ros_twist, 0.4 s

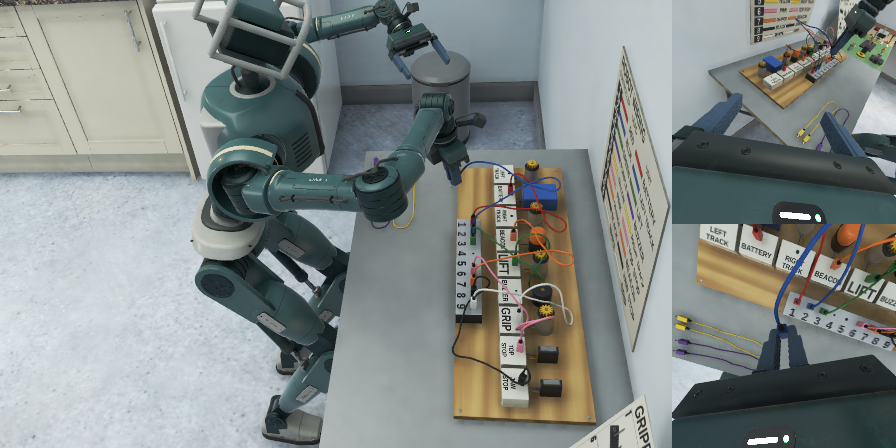R 463 -30 181, 17 9 -98, 51 -86 1, 12. L 391 377 225, 53 -76 -39, -82 -57 1, 110. Base. Camera 474 -1379 1293, -16 72 -67, 99 12 -11

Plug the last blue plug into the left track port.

right_twist: {linear: {x: 0.136, y: 0.192, z: -0.004}, angular: {x: 0.26, y: -0.44, z: -0.02}}
right_gripper: {position: 0.000}
left_twist: {linear: {x: 0.000, y: 0.000, z: 0.000}, angular: {x: 0.00, y: 0.00, z: 0.00}}
left_gripper: {position: 0.110}
cmd_vel: {linear: {x: 0.000, y: 0.000}, angular: {z: 0.000}}
